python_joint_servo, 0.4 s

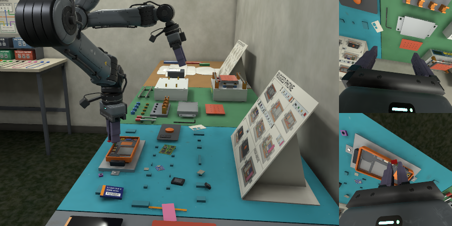R joints -4 43 -80 110 -8 -66 51, 64 -137 58, 0 1 -100, -63 77 1, 15. L joints -41 -3 3 139 -8 -79 3, 276 248 256, 34 0 -94, 0 100 0, 94. Torso joints 743. Base. Camera 313 -1079 458, -6 95 -31, 100 7 1
right.servo_j([-0.067, 0.753, -1.399, 1.919, -0.140, -1.157, 0.886])
right.gripper.move(0.015)
left.servo_j([-0.707, -0.055, 0.060, 2.432, -0.135, -1.372, 0.052])
left.gripper.move(0.094)
torso.move(0.743)
base.move(0.000, 0.000, 0.000)

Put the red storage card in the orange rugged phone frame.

right.servo_j([-0.264, 0.792, -1.121, 1.941, -0.147, -1.111, 1.221])
right.gripper.move(0.012)
left.servo_j([-0.707, -0.059, 0.062, 2.433, -0.136, -1.373, 0.049])
